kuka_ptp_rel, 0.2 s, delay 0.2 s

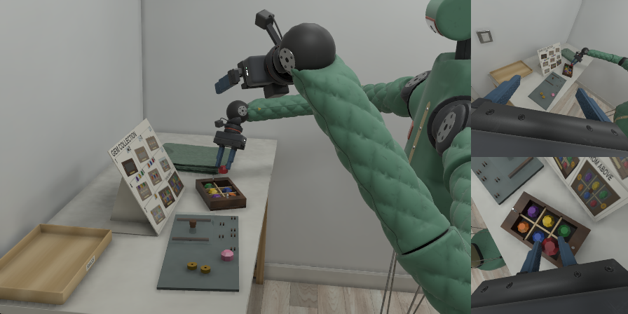R joints 51 70 -58 106 -85 65 -40, 733 -403 107, 18 47 -87, 93 -36 0, 33. L joints 20 69 26 119 -62 78 -16, 572 467 568, 50 -76 -41, -83 -56 2, 110. Torso joints 684. Base. Camera 478 1511 758, 10 -95 -30, -99 -12 3

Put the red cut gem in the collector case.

R: PTP_REL {A1 -0.19, A2 -0.01, A3 -0.04, A4 -0.04, A5 -0.04, A6 -0.26, A7 -0.43}
R: GRIP(22.9)
